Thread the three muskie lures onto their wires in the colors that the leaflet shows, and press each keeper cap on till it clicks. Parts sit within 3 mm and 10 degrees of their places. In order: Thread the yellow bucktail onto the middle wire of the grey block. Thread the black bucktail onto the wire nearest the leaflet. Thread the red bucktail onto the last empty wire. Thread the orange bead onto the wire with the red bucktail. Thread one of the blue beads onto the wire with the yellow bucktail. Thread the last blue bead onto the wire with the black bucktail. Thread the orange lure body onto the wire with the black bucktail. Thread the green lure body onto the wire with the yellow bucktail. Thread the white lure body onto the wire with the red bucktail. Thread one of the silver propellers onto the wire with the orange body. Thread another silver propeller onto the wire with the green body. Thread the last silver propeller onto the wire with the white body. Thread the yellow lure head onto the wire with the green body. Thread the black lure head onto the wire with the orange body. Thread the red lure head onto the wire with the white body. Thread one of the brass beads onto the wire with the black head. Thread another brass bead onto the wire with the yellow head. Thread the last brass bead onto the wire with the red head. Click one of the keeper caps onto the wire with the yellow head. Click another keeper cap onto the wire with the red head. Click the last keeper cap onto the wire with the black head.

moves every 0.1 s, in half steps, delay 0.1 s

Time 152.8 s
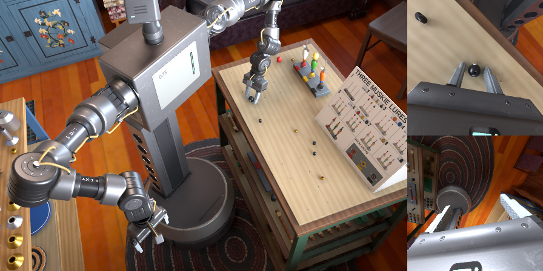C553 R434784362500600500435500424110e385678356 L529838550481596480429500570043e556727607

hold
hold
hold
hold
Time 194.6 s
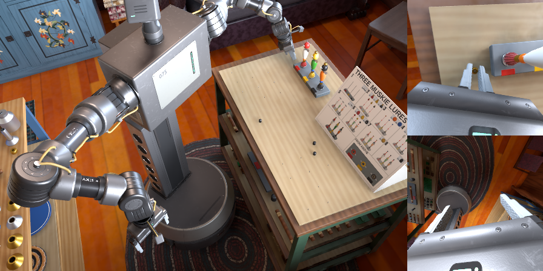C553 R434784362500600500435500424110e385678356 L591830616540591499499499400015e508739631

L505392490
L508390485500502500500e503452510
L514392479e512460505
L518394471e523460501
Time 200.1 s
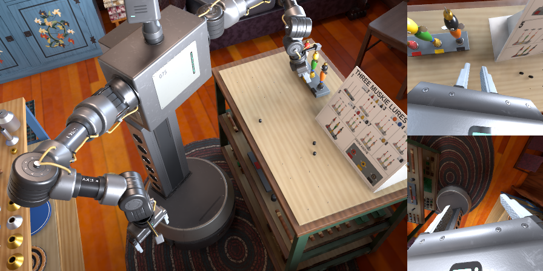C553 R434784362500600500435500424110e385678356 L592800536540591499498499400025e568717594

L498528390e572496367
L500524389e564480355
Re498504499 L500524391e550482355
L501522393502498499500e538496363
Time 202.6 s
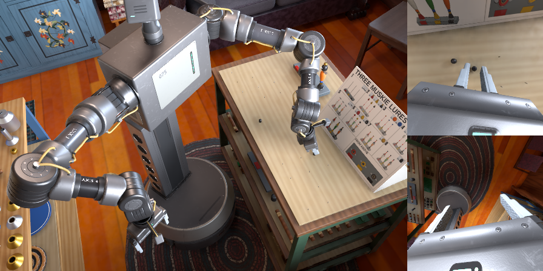C553 R434784362500600500435500424110e385678356 L591833468540591500499500400025e578734515

L500524500
L498512501
L500504500
hold
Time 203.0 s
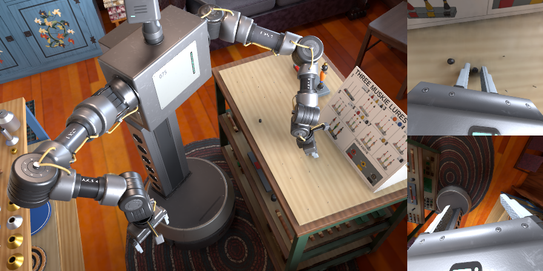C553 R434784362500600500435500424110e385678356 L591837467540591500499500400025e577736515

hold
L500500500500500500475
hold
hold
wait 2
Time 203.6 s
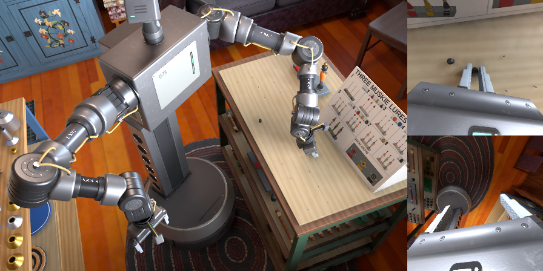C553 R434784362500600500435500424110e385678356 L591837467540591500499500400012e577736515

hold
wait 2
L500492500
L501484502
L500470508e508472506
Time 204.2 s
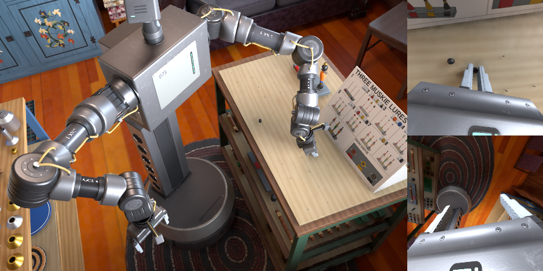C553 R434784362500600500435500424110e385678356 L591836467541591500499500400012e577735515

L498458520e512468519
L501448550e520462552
L502448583500502500500e524460585
L506448603500504500500e521458604
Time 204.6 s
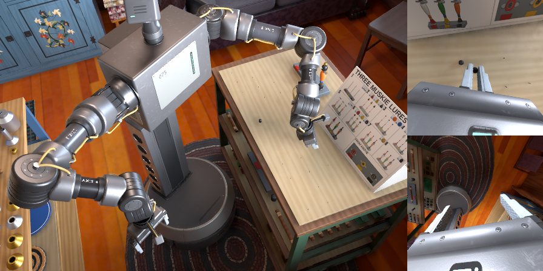C553 R434784361500600500435500424110e385678356 L591826477541591499498500400012e581728525

L507450606500506500500e516458614
L509450606500510500500e506460624
L511452603500514500500e497462635
L513454605501516502500
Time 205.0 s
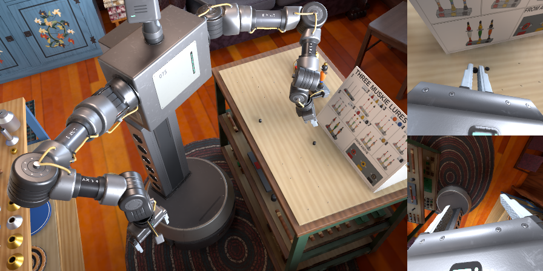C553 R434784362500600500435500424110e385678356 L594816499541591496491500400012e583719551

L516456602500516500500
L517456604500516500500
L517456604500518500500
L517454604500518500500
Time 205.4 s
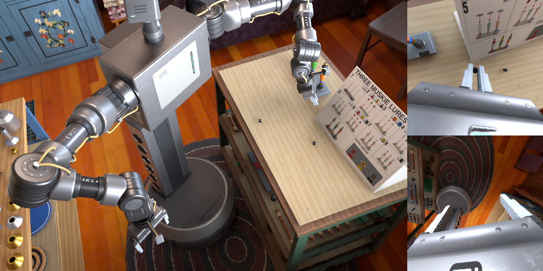C553 R434784362500600500435500424110e385678356 L597806520540591491479500402012e575715581

L515454604500518500500
L516454606500518500500
L515456604502518499500
L517456604502518499500
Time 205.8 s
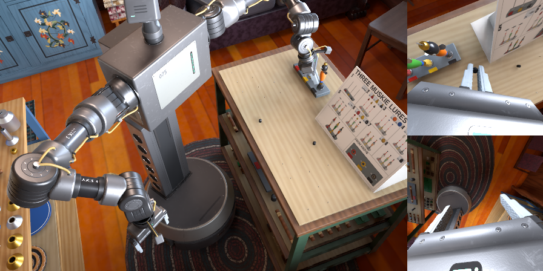C553 R434784362500600500435500424110e385678356 L601797542538591486466500406012e557715607

L517456604500518500500
L517456604500518500500e414526562
L517456604502518499500
L516458602500518500500
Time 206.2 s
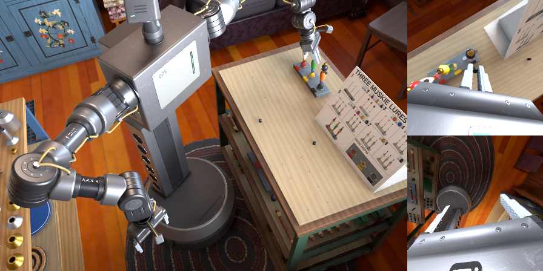C553 R434784362500600500435500424110e385678356 L605787564536591481454500411012e539720622

L513466592501516502500e454496527
L510494566502510499500
L507522536502506499500
L504526513
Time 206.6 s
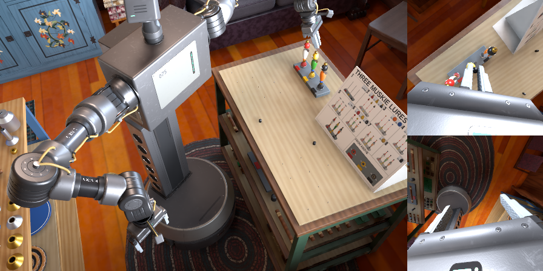C553 R434784362500600500435500424110e385678356 L607785578534591478447500415012e532719626

L501516502
hold
hold
hold
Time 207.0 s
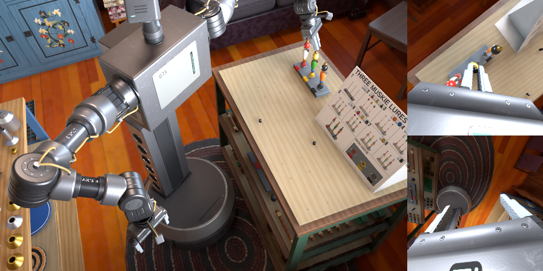C553 R434784362500600500435500424110e385678356 L607788578534591478446500416012e532719626

hold
L502500499
L502502499
L502504499
L502508499
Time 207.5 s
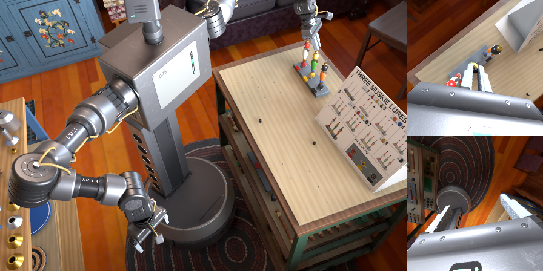C553 R434784362500600500435500424110e385678356 L607788578534591478447500416012e532719626

L500510500
L500508500
L500504500
hold
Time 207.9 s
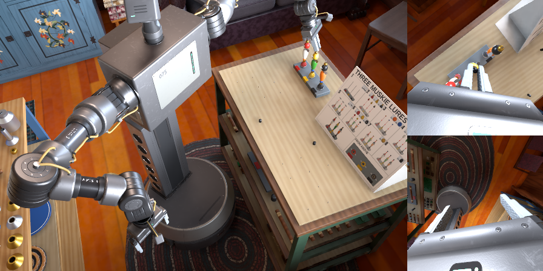C553 R434784362500600500435500424110e385678356 L607789578534591478446500416012e532719625

hold
L500500500
L500506500
L500510500
L500510500
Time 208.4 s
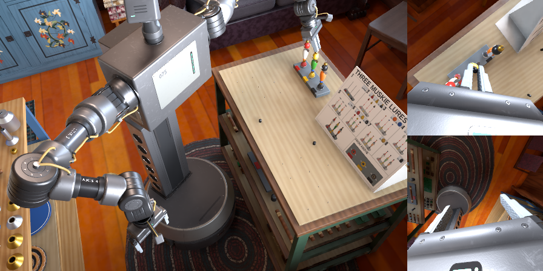C553 R434784362500600500435500424110e385678356 L607790578534591478447500416012e532719626

L500512500
L500514500
hold
L501510502
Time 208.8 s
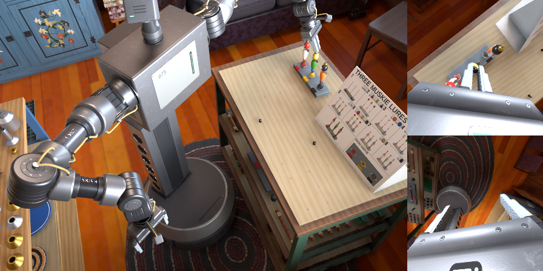C553 R434784362501600500435500424110e385678356 L607790578535591478447500415012e532719626

L501504502
L500500500
L500496500
hold
hold
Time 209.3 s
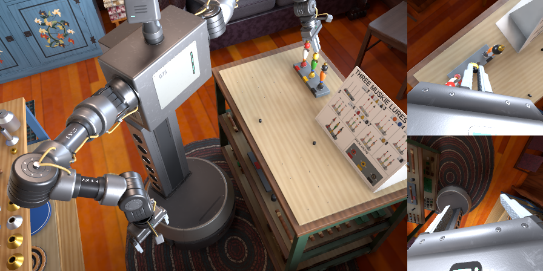C553 R434784362500600500435500424110e385678356 L607790578534592478446500416012e532719626

hold
L502496499502500499513
L502498499
hold
hold
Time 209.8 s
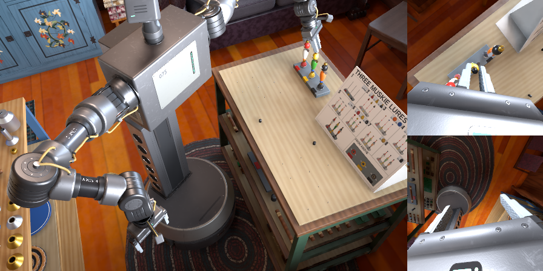C553 R434784362500600500435500424110e385678356 L607790578534592479446501416025e533719625

hold
hold
L498500501
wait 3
L500494500
L500486500
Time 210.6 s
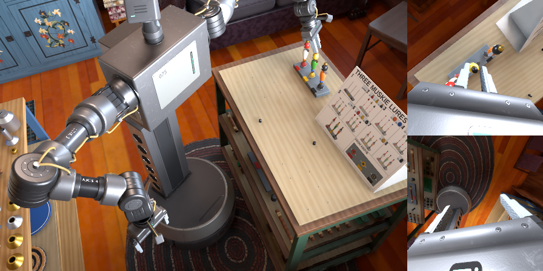C553 R434784362500600500435500424110e385678356 L607790578534592479447501416025e533719625

L500472500
L494466494498502501500
L470472471498514499500
L447490449498526499500e481512508
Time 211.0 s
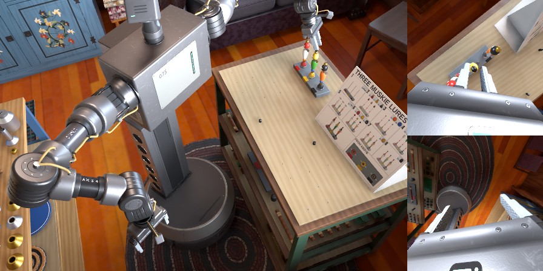C553 R434784362500600500435500424110e385678356 L606784577534591478445500416025e532718626

L433514437498534499500
L429536432496536499500
L424550429496538499500
L424550429493538498500e487514504
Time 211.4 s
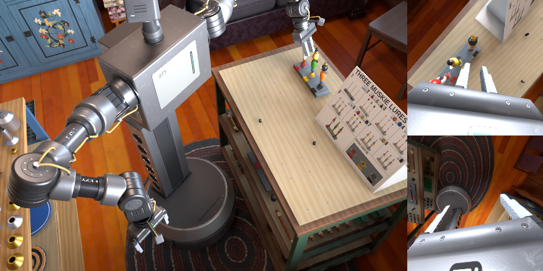C553 R434784362500600500435500424110e385678356 L592788564529590469427499432025e528720628

L425548431493538498500e496514499
L425546431493538498500e501512498
L425546431496538499500e515504493
L425546431496538499500e524504489
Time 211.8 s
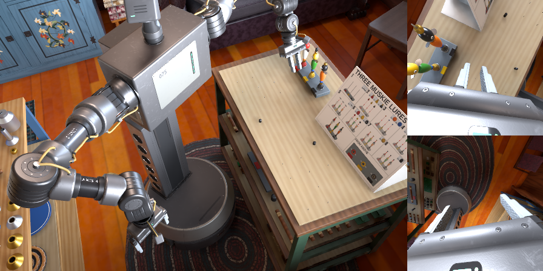C553 R434784362500600500435500424110e385678356 L576798550520589459411499454025e529723627

L425548431496538499500e533500486
L427546432493538498500e549484477
L425546433493538498500e572470461
L423548434496538499500e588478446
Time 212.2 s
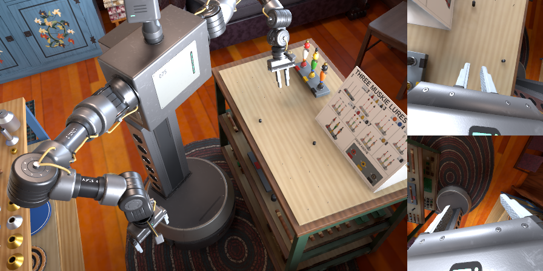C553 R434784362500600500435500424110e385678356 L561808536509587452402499479025e539720622

L423548432496538499500e597494433
L423548434496538499500e592512424
L426550437496536499500e577532424
L435548445496530499500e559548434
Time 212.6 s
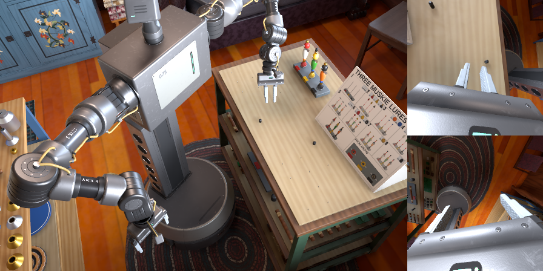C553 R434784362500600500435500424110e385678356 L545818523496586449400499506025e557721607

L450550461496520499500
L477542480498510499500
L494528495
L500516500
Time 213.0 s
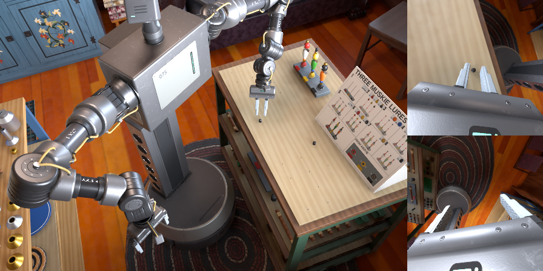C553 R434784362500600500435500424110e385678356 L537827516491585448402500518025e563729598

hold
hold
hold
L499516502
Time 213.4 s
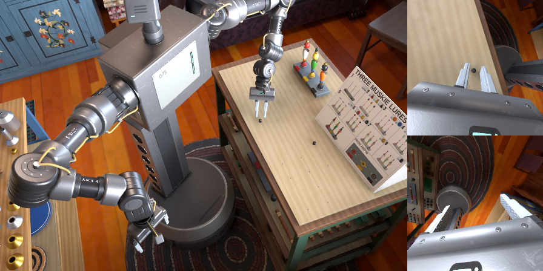C553 R434784362500600500435500424110e385678356 L537828516491585448402500518025e563729598

L499532502
L499540502
L498536501
L498524501
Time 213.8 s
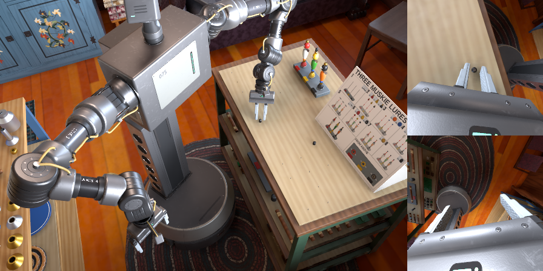C553 R434784362500600500435500424110e385678356 L537835516490585448402500518025e564734595

L500512500
hold
L500502500
hold
L500500500500500500475
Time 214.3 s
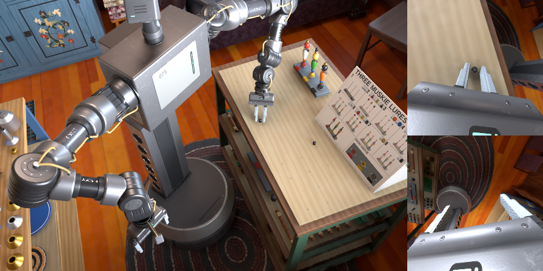C553 R434784362500600500435500424110e385678356 L537837516490585448402500518025e565735594

hold
hold
hold
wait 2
L500494500
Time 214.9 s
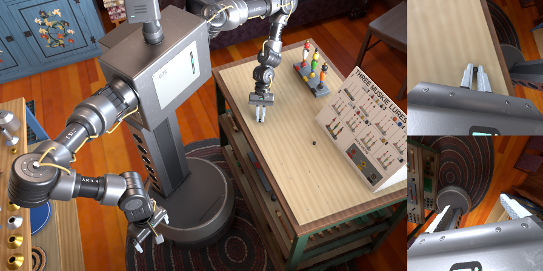C553 R434784362500600500435500424110e385678356 L537837516490585448402500518012e565735594

L500486500
L502472501
L504460507500498500500
L521446529500488500500
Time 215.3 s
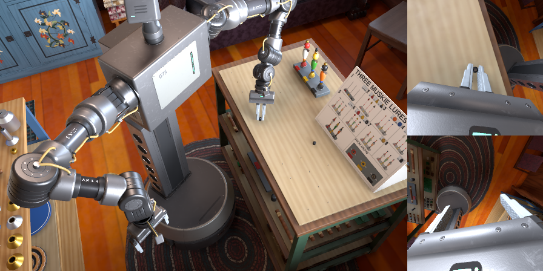C553 R434784362500600500435500424110e385678356 L538830517491585448401500517012e563731598

L539440553500476500500
L553442570498468501500
L559450578498464501500
L564454579500462500500
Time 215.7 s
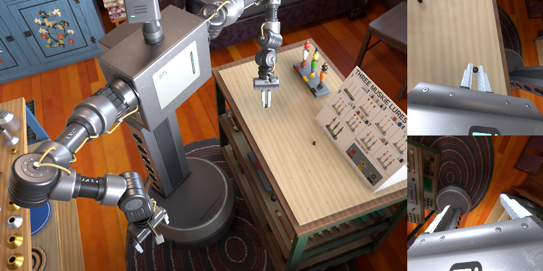C553 R434784362500600500435500424110e385678356 L548820530502585447400500497012e551718613

L564454579500460500500
L561456577500462500500
L559456578500462500500e427456541
L559456578500462500500e429466534
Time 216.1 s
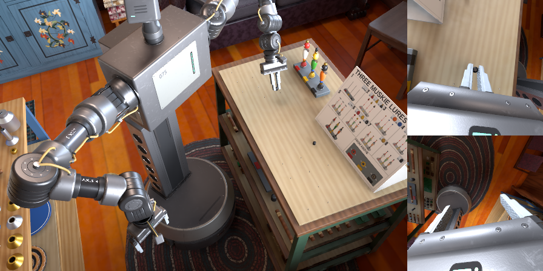C553 R434784362500600500435500424110e385678356 L561811546516585449405500469012e535707624

L559456578500462500500e433468529
L559456578502462499500e442470522
L561456577502462499500
L559456578500462500500
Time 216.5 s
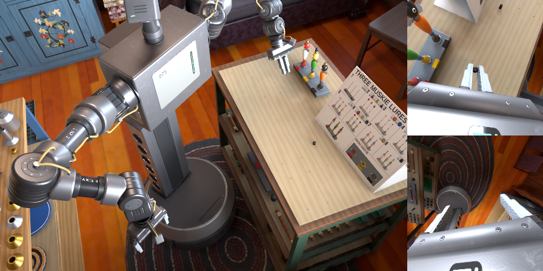C553 R434784362500600500435500424110e385678356 L573801562529585456417500445012e523701629

L560456580500460500500
L560454580500462500500
L561454582502462499500e474482504
L559456582502462499500e480484502
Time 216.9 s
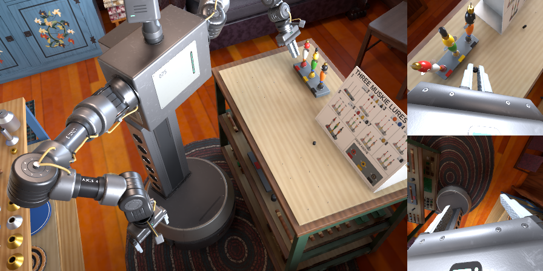C553 R434784362500600500435500424110e385678356 L586792579540585466435500424012e516696631

L559454582500462500500e487488500
L558458581500464500500e494490500
L554466575502466499500
L539494551502476499500
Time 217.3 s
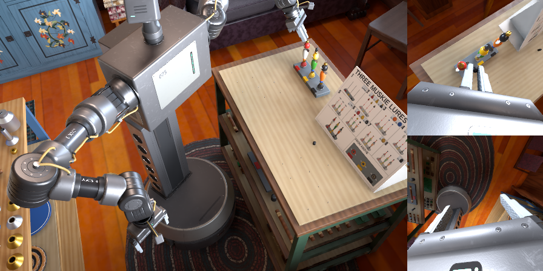C553 R434784362500600500435500424110e385678356 L598783595547585477457499410012e514693631

L520522525
L507528508
L501516502499498498500
hold
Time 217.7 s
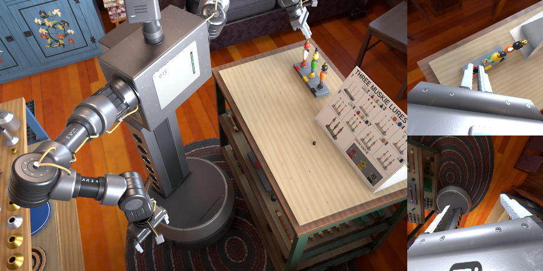C553 R434784362500600500435500424110e385678356 L601787599549585480462500407012e516695630

L498500499500500500500
hold
hold
hold
